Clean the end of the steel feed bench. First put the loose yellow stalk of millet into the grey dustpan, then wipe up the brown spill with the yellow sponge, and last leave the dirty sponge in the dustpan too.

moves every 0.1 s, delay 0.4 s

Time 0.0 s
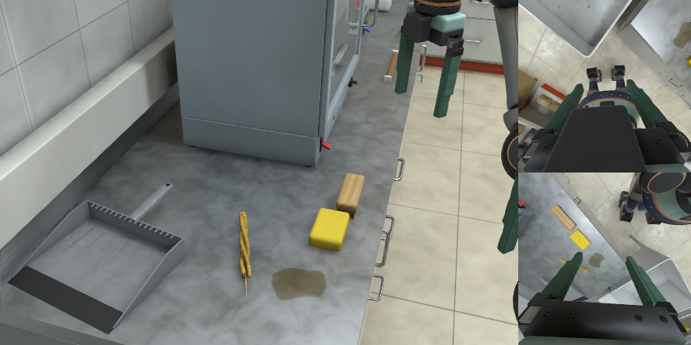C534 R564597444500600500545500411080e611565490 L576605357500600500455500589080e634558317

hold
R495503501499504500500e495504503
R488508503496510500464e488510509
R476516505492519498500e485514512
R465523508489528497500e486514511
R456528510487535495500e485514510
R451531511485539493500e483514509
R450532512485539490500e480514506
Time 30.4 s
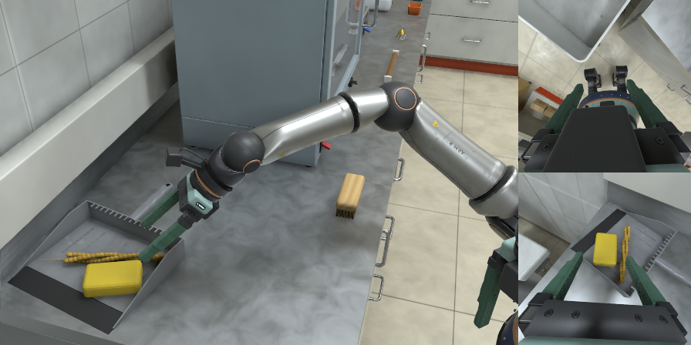C534 R456651431427568489487502599079e563608468 L576636357500600500455500589080e634589317

hold
hold
hold
hold
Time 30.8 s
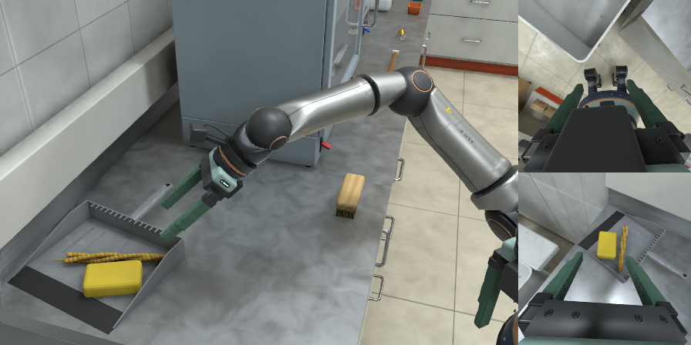C534 R462645431428568489487502599079e568606472 L576636357500600500455500589080e634589317

R500500500
hold
hold
hold
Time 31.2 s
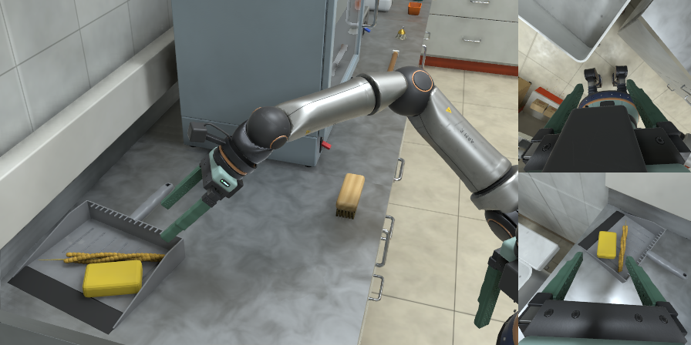C534 R462645431428568489487503599079e568606472 L576636357500600500455500589080e634589317

hold
hold
hold
hold
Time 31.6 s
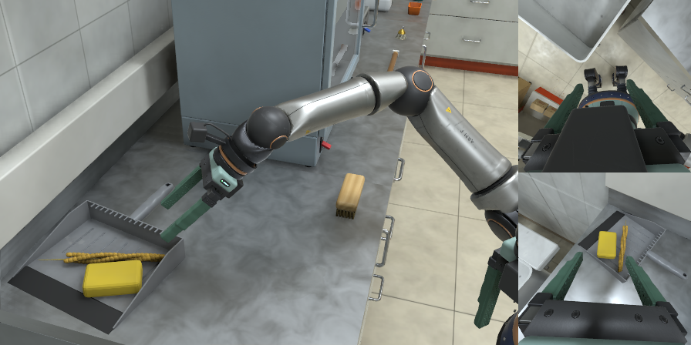C534 R462645431428568489487502599079e568606472 L576636357500600500455500589080e634589317

hold
hold
hold
hold
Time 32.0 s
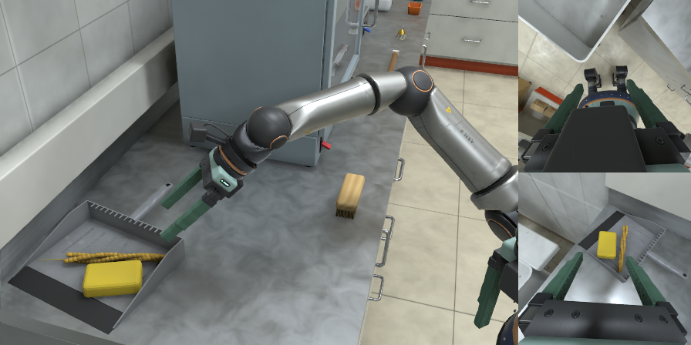C534 R462645431428568489487503599079e568606472 L576636357500600500455500589080e634589317

hold
hold
hold
hold
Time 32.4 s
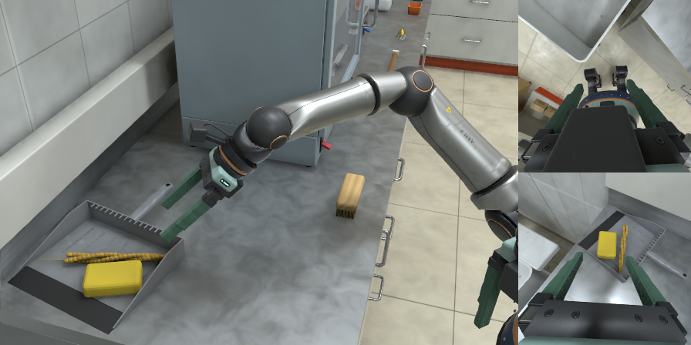C534 R462645431428568489487503599079e568606472 L576636357500600500455500589080e634589317

done
